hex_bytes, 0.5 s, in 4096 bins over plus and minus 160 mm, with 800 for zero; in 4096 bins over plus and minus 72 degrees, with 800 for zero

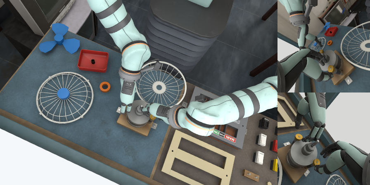R 30 624 207, 0 100 0, -21 0 -98, 33, tips 13 16 105, 20 62 105, 5 62 105. L 123 625 165, 1 100 0, 92 -1 -40, 32, tips 13 -17 105, 20 -62 105, 6 -60 105. Base. Camera 756, 10 93 37, 99 -11 0

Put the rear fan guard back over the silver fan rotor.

7F47F97EA79F8116568307FD7E680180282E7FF80083380180D7F2807803808251998800800800800800800800800800800800800
